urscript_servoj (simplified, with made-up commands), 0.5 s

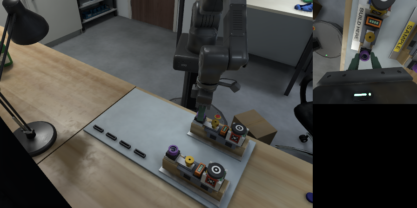R joints -11 47 86 0 48 -76, 574 37 862, 0 0 -100, 100 -4 0, 33. Torso joints 453. Base. Camera 1187 1 1425, -74 -15 -66, -22 98 2
servoj([-0.1999, 0.8120, 1.4972, -0.0015, 0.8349, -1.3328])
rq_move(178)
set_torso([0.453])
set_base([0.000, 0.000, 0.0000])

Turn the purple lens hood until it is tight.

servoj([-0.2002, 0.8124, 1.4997, -0.0037, 0.8274, -1.2266])
rq_move(192)
set_base([0.000, 0.000, 0.0001])
